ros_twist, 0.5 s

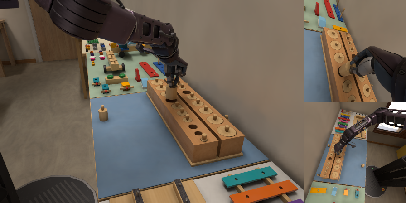R 441 -378 135, 0 0 -100, 98 17 0, 4, tips 12 31 104, 21 48 105, 5 47 105, -9 36 47, -18 36 43. Base. Camera -116 -827 423, 64 62 -45, 70 -72 -1

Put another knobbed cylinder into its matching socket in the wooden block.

twist: {linear: {x: -0.004, y: -0.001, z: -0.014}, angular: {x: 0.02, y: -0.07, z: 0.00}}
gripper: {position: 0.000}
thumb: {thumb_x: 0.000, thumb_y: 0.000, thumb_z: 0.000}
index: {index_x: 0.000, index_y: 0.000, index_z: 0.000}
middle: {middle_x: 0.000, middle_y: 0.000, middle_z: 0.000}
ring: {ring_x: 0.000, ring_y: 0.000, ring_z: 0.000}
little: {little_x: 0.000, little_y: 0.000, little_z: 0.000}
cmd_vel: {linear: {x: 0.000, y: 0.000}, angular: {z: 0.000}}
